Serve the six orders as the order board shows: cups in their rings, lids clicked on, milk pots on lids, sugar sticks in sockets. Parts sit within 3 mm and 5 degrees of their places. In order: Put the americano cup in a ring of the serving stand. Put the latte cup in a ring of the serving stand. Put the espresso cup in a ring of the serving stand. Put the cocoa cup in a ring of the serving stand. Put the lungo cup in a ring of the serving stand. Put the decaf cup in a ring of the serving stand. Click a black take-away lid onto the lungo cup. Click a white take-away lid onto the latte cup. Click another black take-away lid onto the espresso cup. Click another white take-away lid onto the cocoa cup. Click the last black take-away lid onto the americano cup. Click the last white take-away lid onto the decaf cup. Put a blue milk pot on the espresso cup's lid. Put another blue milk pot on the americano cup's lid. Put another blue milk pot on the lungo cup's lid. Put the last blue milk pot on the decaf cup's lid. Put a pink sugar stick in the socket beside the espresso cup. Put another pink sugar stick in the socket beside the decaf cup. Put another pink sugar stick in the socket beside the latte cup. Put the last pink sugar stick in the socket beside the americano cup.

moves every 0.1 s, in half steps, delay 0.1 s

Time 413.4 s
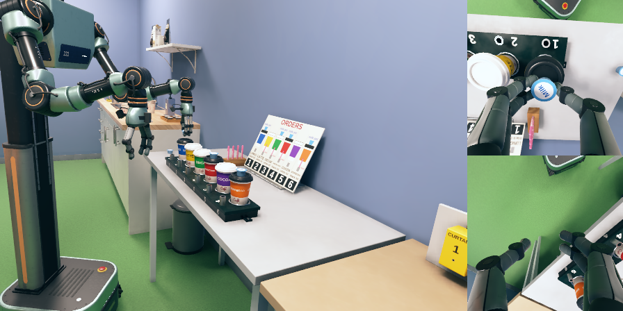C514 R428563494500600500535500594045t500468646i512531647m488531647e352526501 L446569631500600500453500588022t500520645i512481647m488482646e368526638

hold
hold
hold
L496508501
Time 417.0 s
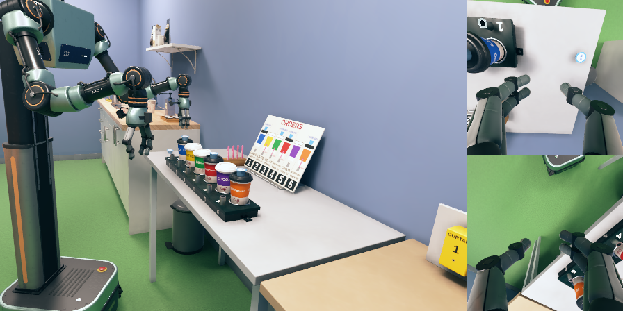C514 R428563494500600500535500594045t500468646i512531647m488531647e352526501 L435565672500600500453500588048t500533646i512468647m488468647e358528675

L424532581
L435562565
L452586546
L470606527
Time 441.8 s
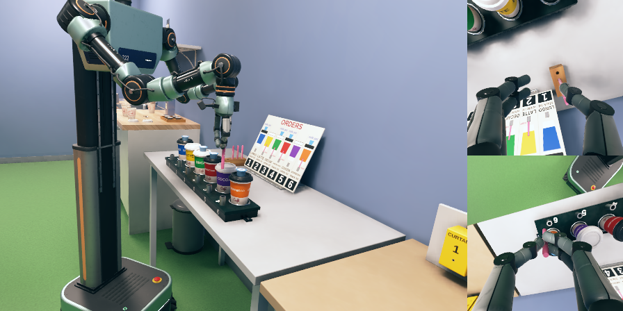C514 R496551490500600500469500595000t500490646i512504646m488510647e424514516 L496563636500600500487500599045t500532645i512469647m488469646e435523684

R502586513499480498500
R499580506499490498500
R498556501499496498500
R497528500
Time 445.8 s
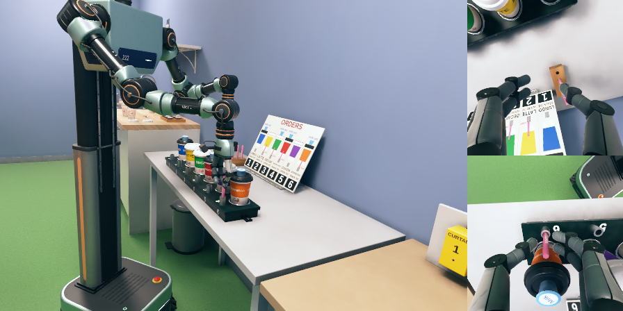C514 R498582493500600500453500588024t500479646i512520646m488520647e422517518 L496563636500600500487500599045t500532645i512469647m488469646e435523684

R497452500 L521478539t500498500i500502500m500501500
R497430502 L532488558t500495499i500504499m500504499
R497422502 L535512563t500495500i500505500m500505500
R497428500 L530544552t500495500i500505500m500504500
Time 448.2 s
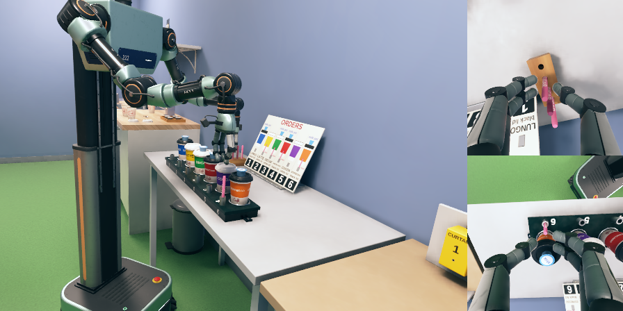C514 R498562493500600500453500588024t500479646i512520646m488520647e423516519 L506590651500600500487500599024t500521645i512480646m488480647e433523684

hold
Lt500495500m500505500
Lt500495500i500505500m500505500
Lt500495500i500505500m500505500
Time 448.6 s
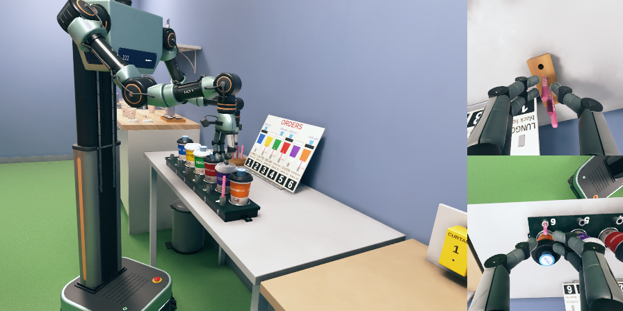C514 R498562493500600500453500588024t500479646i512520646m488520647e423516519 L506590651500600500487500599016t500516645i512484647m488484647e433523684

Lt500495500i500505500m500505500
Lt500495500i500505500m500505500
Lt500495500i500505500m500505500
Lt500500499i500505500m500501500
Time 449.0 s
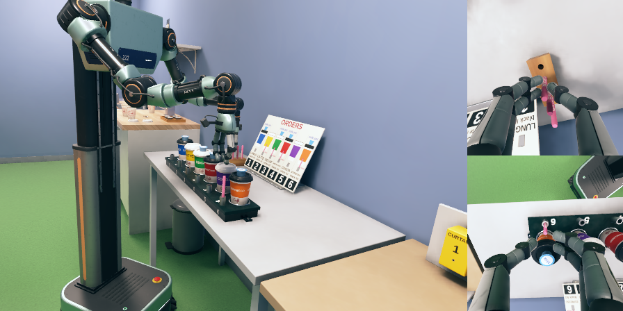C514 R498562493500600500453500588024t500479646i512520646m488520647e423516519 L506590651500600500487500599005t500511646i512489647m488489647e433523684

Lt500501500i500505500
Lt500496498i500501499m500504498
Li500500499
hold
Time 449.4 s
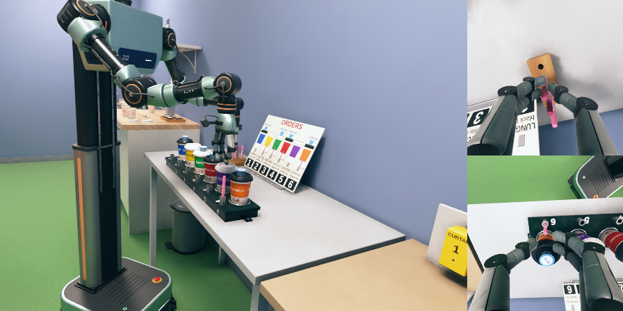C514 R498562493500600500453500588024t500479646i512520646m488520647e423516519 L506590651500600500487500599003t500511646i512494647m488489647e433523684

Lt500496499
hold
Lm500505499
hold
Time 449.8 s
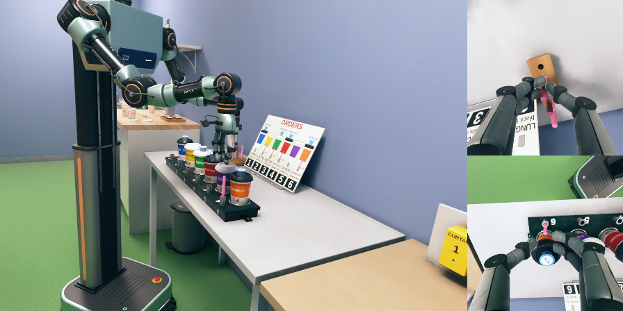C514 R498562493500600500453500588024t500479646i512520646m488520647e423516519 L506590651500600500487500599001t500509645i512493646m488489647e433523684

hold
hold
L498498497
hold
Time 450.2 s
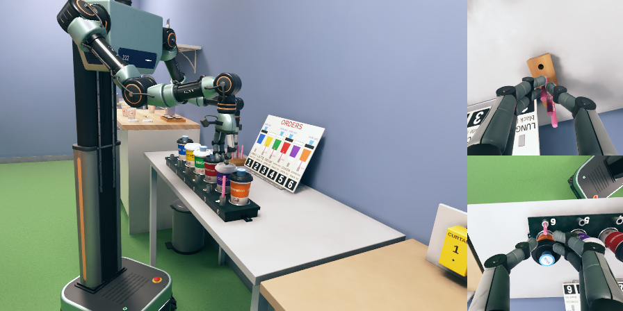C514 R498562493500600500453500588024t500479646i512520646m488520647e423516519 L506590651500600500487500599001t500509646i512493646m488489648e433523684

hold
hold
L497484500
L497468500
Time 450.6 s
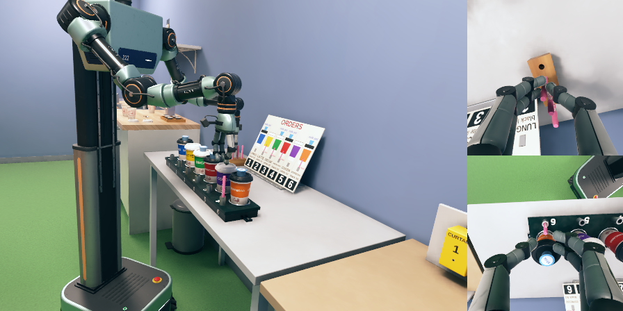C514 R498562493500600500453500588024t500479646i512520646m488520647e423516519 L506590651500600500487500599001t500509646i512493646m488489648e433524684

L498444501
L497424500
L499396498
L498382497
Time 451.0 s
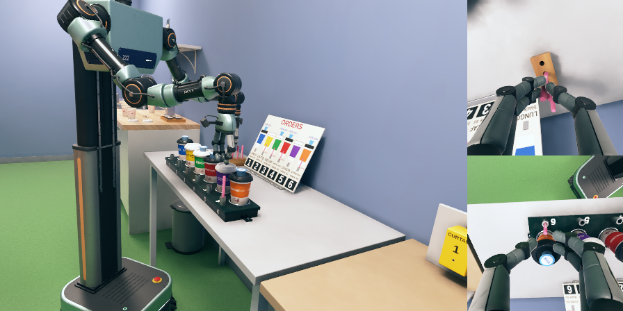C514 R498562493500600500453500588024t500479646i512520646m488520647e423516519 L506580651500600500487500599001t500509646i512493646m488489648e435519689

L500372493500498500500
L500378490500496500500
L501406484500494500500
L502438482498492501500
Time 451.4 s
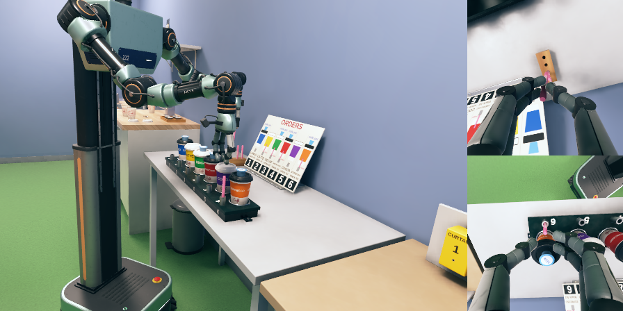C514 R498562494500600500453500588024t500479646i512520646m488520647e423516519 L506556650501600500486500599001t500509646i512493646m488489648e444504699

L501468487
L498486494500498500500
hold
hold
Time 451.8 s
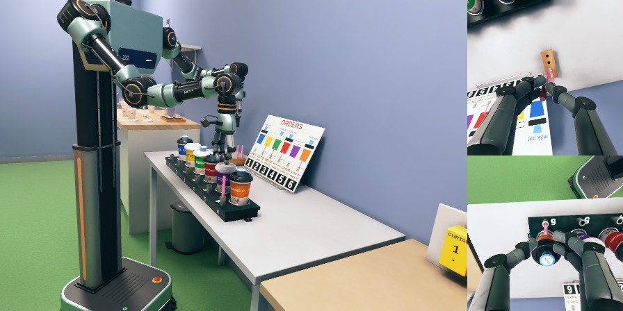C514 R498562493500600500453500588024t500479646i512520646m488520647e423516519 L507547647500600500482500598001t500509646i512493646m488489648e447502699

hold
hold
hold
L496500498
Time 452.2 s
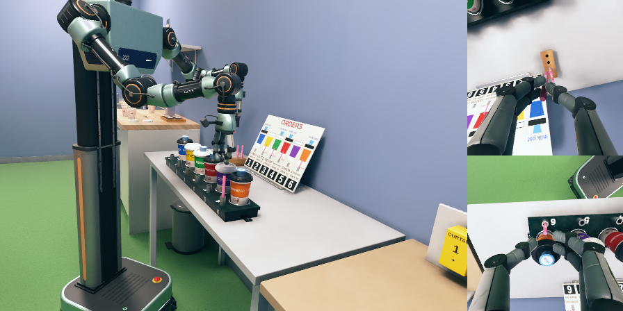C514 R497562494500600500453500588024t500479646i512520646m488520647e423516519 L507547647500600500482500598001t500509646i512493646m488489648e447502699

hold
L496498501
hold
hold
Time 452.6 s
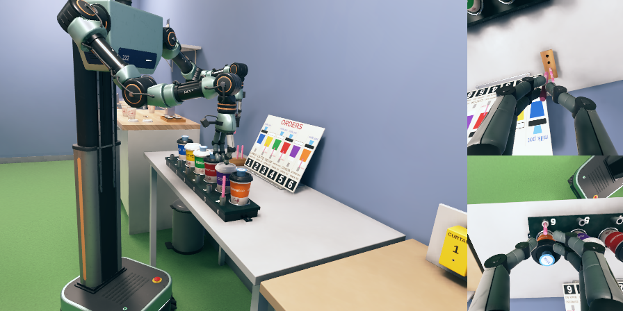C514 R498562493500600500453500588024t500479646i512520646m488520647e423516519 L507548647500600500482500598001t500509646i512493646m488489648e447502699

Lt500497499m500506497 B500498499
B498490499
B496480500
R493500493500500500500 B493468500
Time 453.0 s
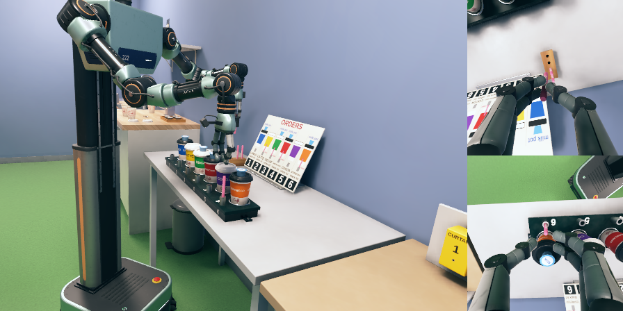C514 R497562493500600500453500588024t500479646i512520646m488520647e422516518 L507548647500600500483500598001t500510646i512493646m488489647e447502697

B492459500
B490449499
B488442500
B487437500
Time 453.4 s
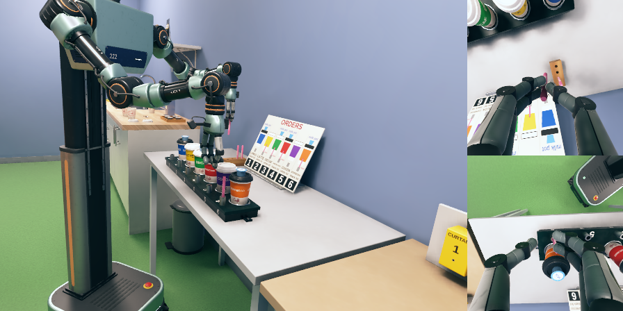C514 R487563479500600500453500588024t500479646i512520646m488520647e412516504 L497548633500600500483500598001t500510646i512493646m488489647e437502684

B486434500
B486431499
B486431499
B487432499
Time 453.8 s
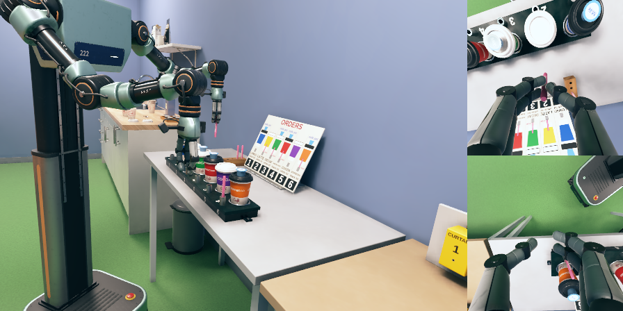C514 R471563456500600500453500588024t500479646i512520646m488520647e396516482 L481548610500600500483500598001t500510646i512493646m488489647e421502662

R497498500 B487435500
B488441500
B489449500
B491458499
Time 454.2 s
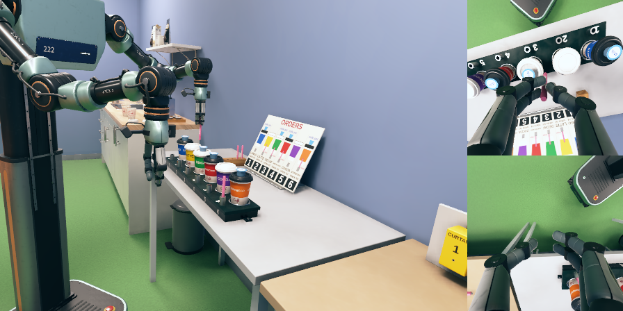C514 R455563433500600500453500588024t500479646i512520646m488520647e381516459 L465547587500600500483500599001t500510646i512493646m488489647e406502639

B493468499
B496478500
B498489500
hold
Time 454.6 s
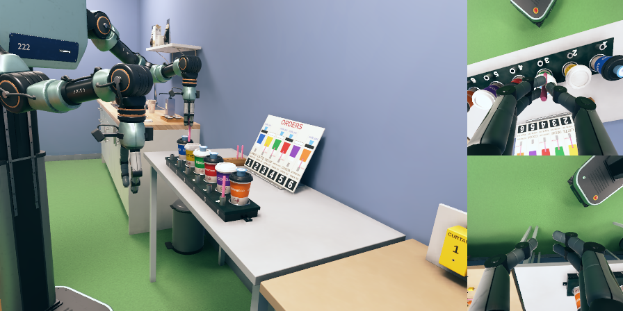C514 R446563421500600500453500588024t500479646i512520646m488520647e372516448 L456547575501600501483500599001t500510646i512493646m488489647e397502627

hold
hold
hold
hold
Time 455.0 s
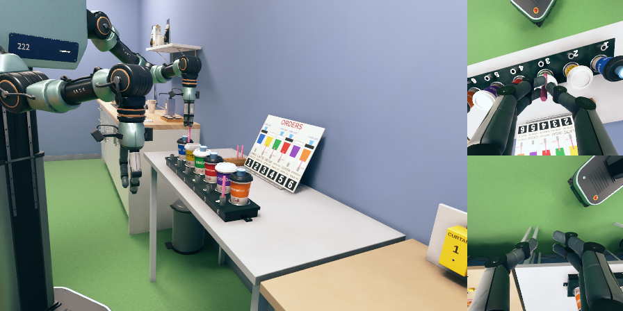C514 R447563421500600500453500588024t500479646i512520646m488520647e371516447 L457548575500600500483500599001t500510646i512493646m488489647e397502626

hold
hold
hold
hold
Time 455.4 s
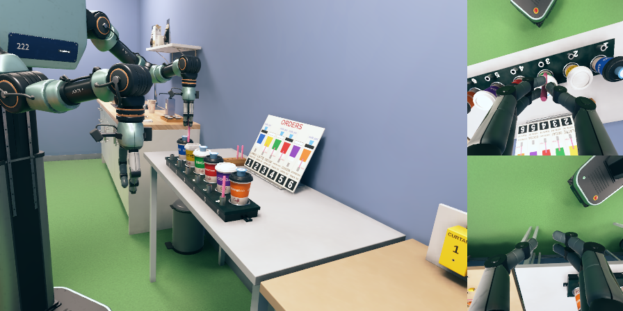C514 R446563421500600500453500588024t500479646i512520646m488520647e371516447 L456547575500600500483500599001t500510646i512493646m488489647e397502627

hold
L497488492500496500500
L498484484500494500500
L499514481500494500500
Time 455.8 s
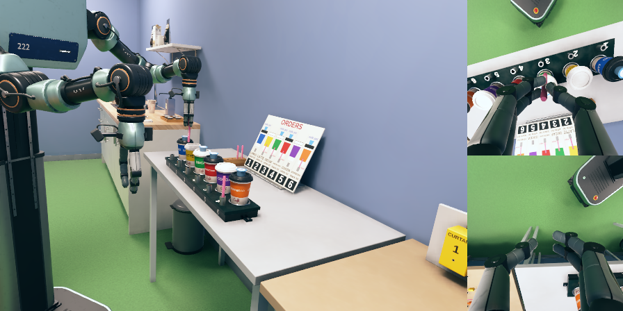C514 R446562421500600500453500588024t500479646i512520646m488520647e371516447 L457547575500600500482500598001t500510646i512493646m488489647e397503626

L499556486500494500500
L499590491
L498602497
L494590499
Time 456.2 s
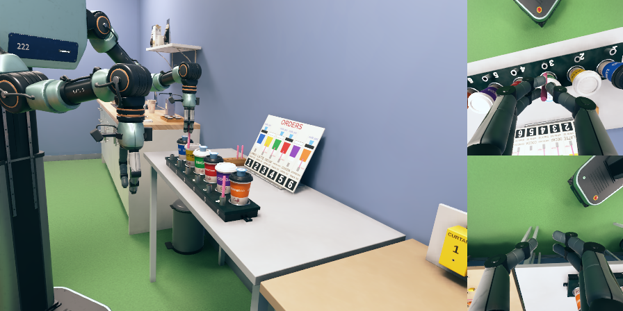C514 R446563421500600500453500588024t500479646i512520646m488520647e371516447 L457557571500600500478500598001t500510646i512493646m488489647e394513618

L494566499
L497534500
L497510500
hold
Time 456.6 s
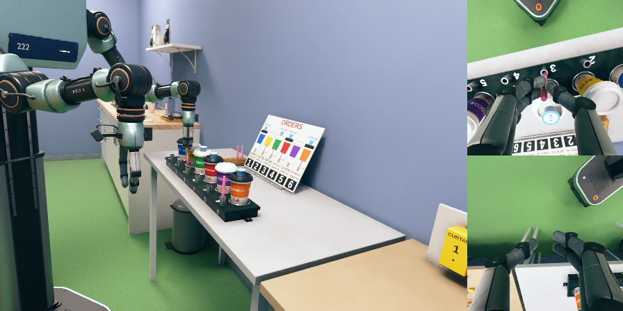C514 R446562421500600500453500588024t500479646i512520646m488520647e371516447 L457572571500600500478500598001t500510646i512493646m488489647e389521612

hold
hold
hold
L497496500
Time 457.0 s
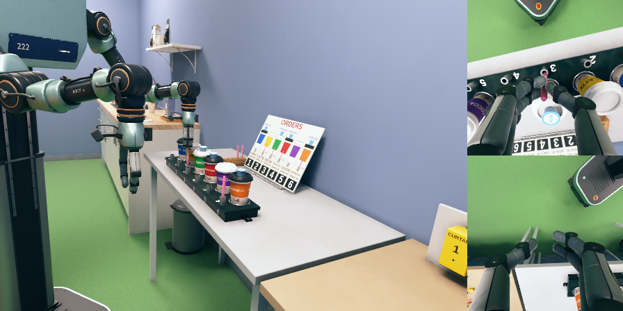C514 R446563421500600500453500588024t500479646i512520646m488520647e371516447 L457572571500600500478500598001t500510646i512493646m488489647e389521612

hold
hold
L500506497
L502516496
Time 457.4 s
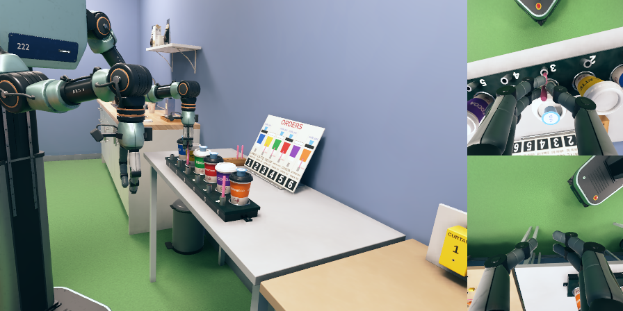C514 R446562421500600500453500588024t500479646i512520646m488520647e371516447 L457572571500600500478500598001t500510646i512493646m488489647e389521612

L502522496
L499520498
L497522500
L496526501
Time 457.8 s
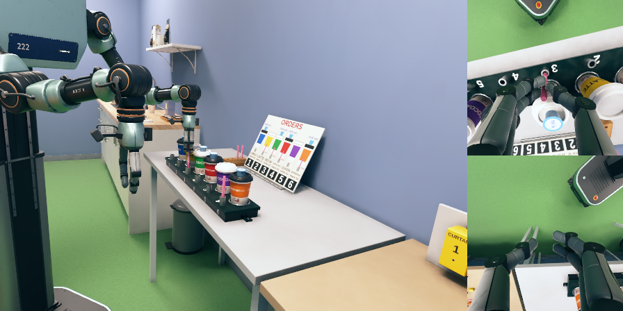C514 R446563421500600500453500588024t500479646i512520646m488520647e371516447 L458576571500600500478500598001t500510646i512493646m488489647e388523609

L497526500
L496522498
L497512500
L496504501
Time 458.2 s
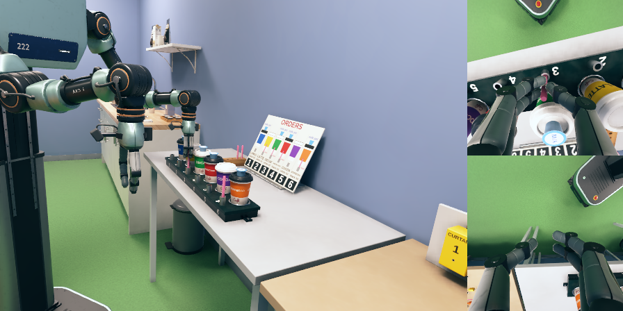C514 R446562421500600500453500588024t500479646i512520646m488520647e371516447 L458581571500600500478500598001t500510646i512493646m488489647e386525607

hold
L496498501
hold
hold
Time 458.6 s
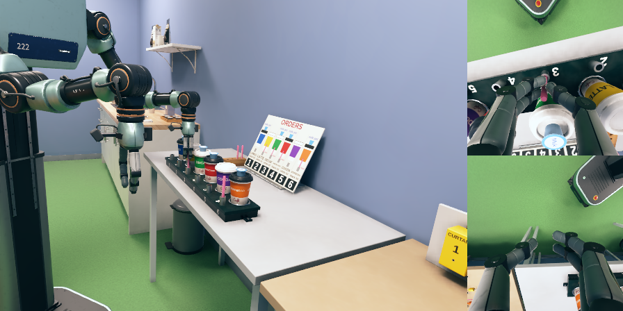C514 R446562421500600500453500588024t500479646i512520646m488520647e371516447 L457582571500600500478500598001t500510646i512493646m488490647e386526607

hold
hold
Lt500498499m500502499
Lt500499500m500501500
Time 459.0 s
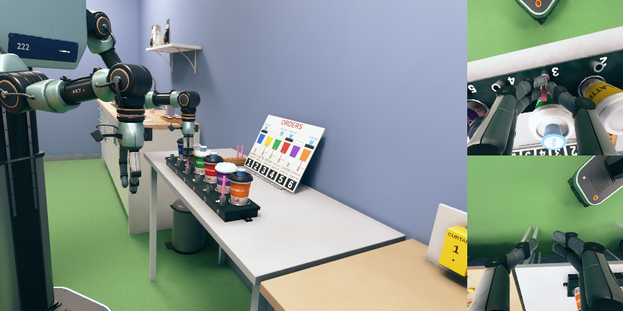C514 R446563421500600500453500588024t500479646i512520646m488520647e371516447 L457582571500600500478500598001t500510646i512493646m488490647e386525607

Lt500502500i500498500m500499500
Lt500503500i500497500m500497500
Lt500505500i500495500m500496500
Lt500509500i500491501m500492500
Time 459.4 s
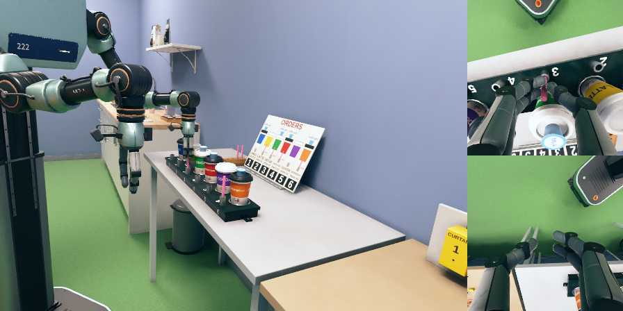C514 R446562421500600500453500588024t500479646i512520646m488520647e371516447 L457582571500600500478500598004t500511646i512492646m488488647e386525607

Lt500509500i500490501
hold
Li500495500
hold
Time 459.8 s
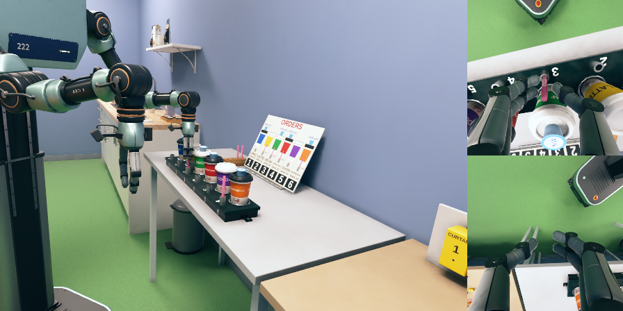C514 R446562421500600500453500588024t500479646i512520646m488520647e371516447 L457582571500600500478500598022t500520646i512483647m488481647e386525607

hold
hold
hold
hold
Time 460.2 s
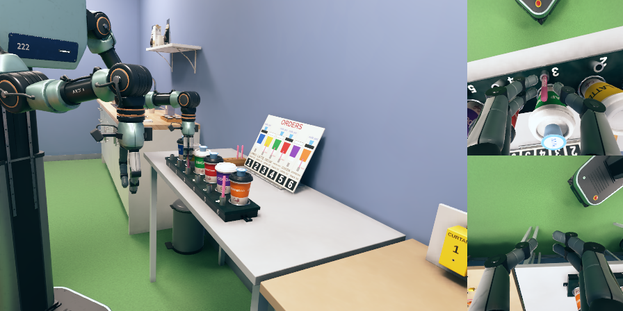C514 R446562421500600500453500588024t500479646i512520646m488520647e371516447 L457582571500600500478500598024t500521646i512480646m488480647e386525607

L497474500
L497446500
L498422501502502499500
L497414502500506500500
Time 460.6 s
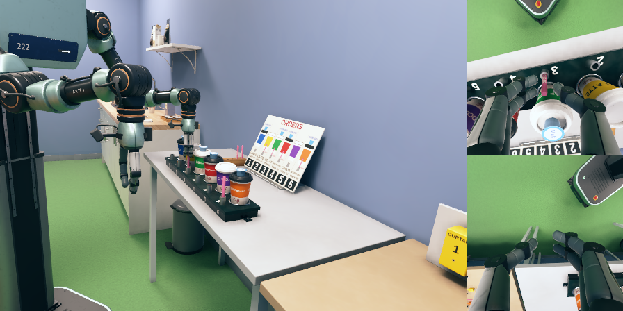C514 R446563421500600500453500588024t500479646i512520646m488520647e371516447 L457579571500600500478500598024t500521646i512480646m488480647e387524609

L496428505500518500500
L496450508500526500500
L495476506501520502500
hold
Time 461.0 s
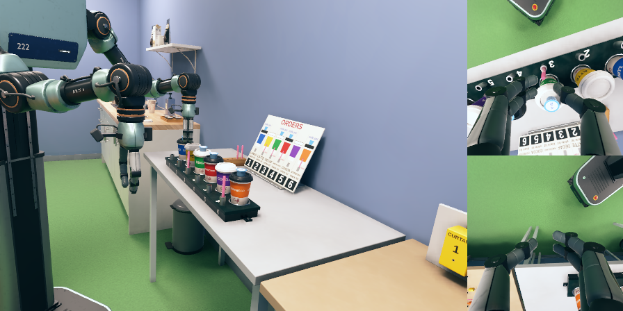C514 R446563421500600500453500588024t500479646i512520646m488520647e371516447 L457563572501600500489500599024t500521646i512480646m488480647e391516616

L496498498500502500500
hold
hold
B503505501
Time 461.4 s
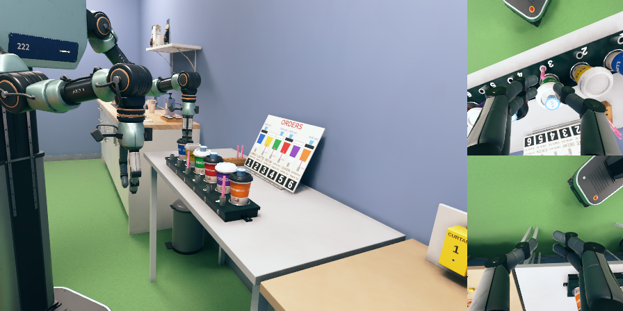C514 R446563421500600500453500588024t500479646i512520646m488520647e371516447 L457563573500600501493499600024t500521646i512480646m488480647e392516617

B507513504
B513523508
L506502505498500501500 B518532511
B524542514
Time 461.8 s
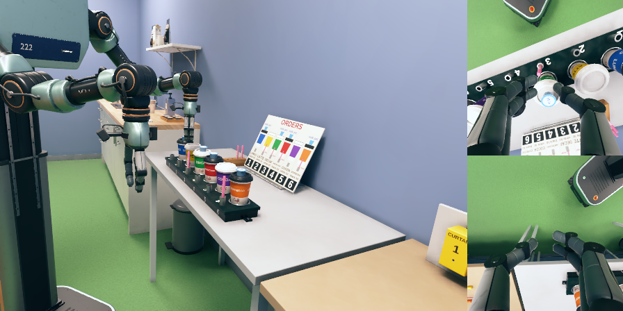C514 R449562423501600500453500588024t500479646i512520646m488520647e376516450 L458562575501600501492499600024t500521646i512480646m488480647e395516621

L506504508 B527548516
B530554518
B532557519
B534561520
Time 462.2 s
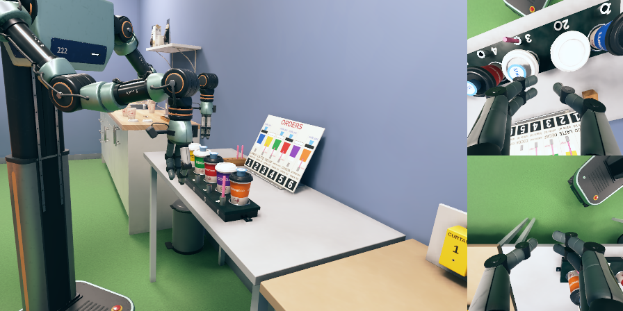C514 R473563444500600500448500586024t500479646i512520646m488520647e397516466 L476563596500600500487500599024t500521646i512480646m488480647e408516637

B535562520
B535562520
B532558519
B531556519
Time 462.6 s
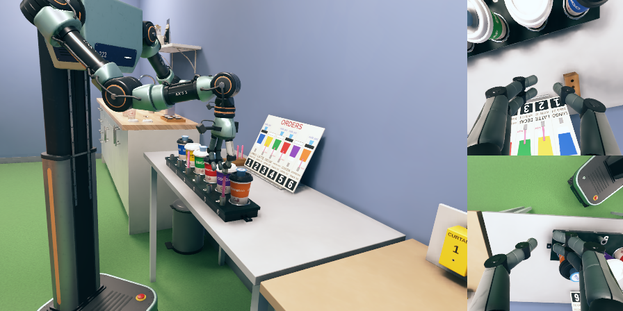C514 R500563471500600500444500583024t500479646i512520646m488520647e423516488 L494563623500600500482500598024t500521646i512480646m488480647e424516659

B527550517
B524543515
B520536512
B516527509
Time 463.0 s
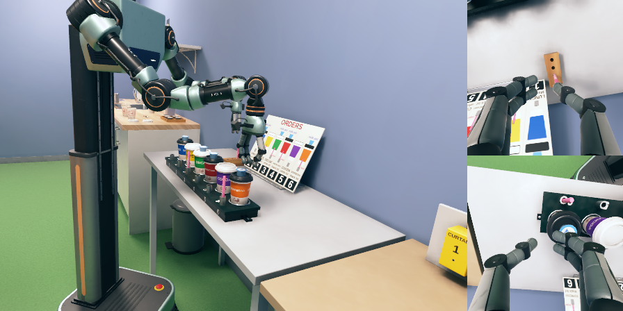C514 R522563495500600500440500580024t500479646i512520646m488520647e443516508 L508563646500600500477500597024t500521646i512480646m488480647e436516679

B510517505
hold
hold
hold
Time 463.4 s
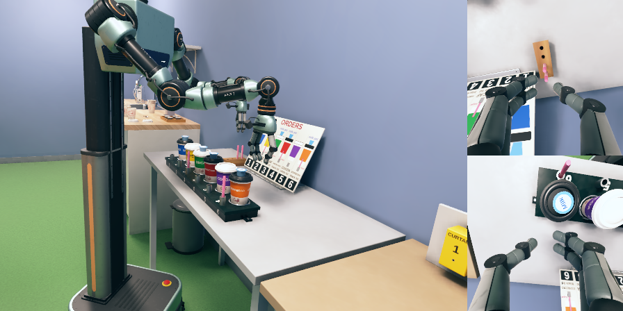C514 R530563504500600500438500579024t500479646i512520646m488520647e451516515 L514563655500600500475500597024t500521646i512480646m488480647e440516687

hold
hold
hold
hold
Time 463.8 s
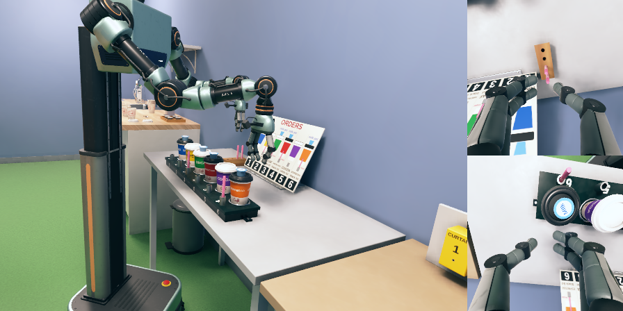C514 R528562502500600500438500579024t500479646i512520646m488520647e451516515 L512562654500600500475500597024t500521646i512480646m488480647e440516686

hold
hold
hold
hold
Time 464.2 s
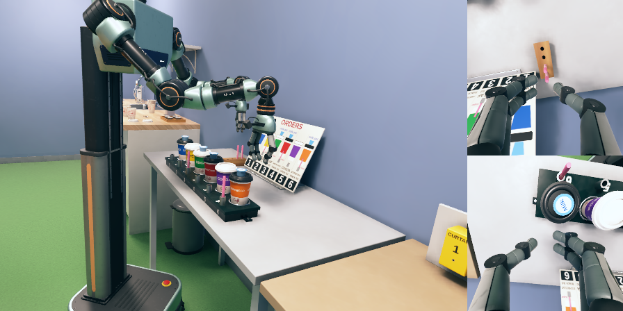C514 R529563503500600500438500579024t500479646i512520646m488520647e451516515 L513563654500600500475500597024t500521646i512480646m488480647e440516686

L496490502500512500500
L495490503500522500500
L495524503500522500500
L494566501500514500500
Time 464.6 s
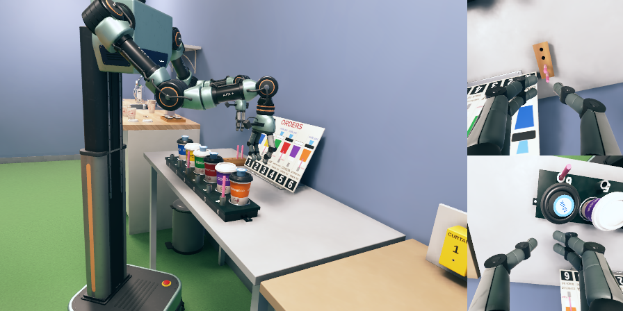C514 R529563503500600500438500579024t500479646i512520646m488520647e451516515 L512561654500600500483500599024t500521646i512480646m488480647e441515687

L493582499500508500500
L495568498
L497542499
hold
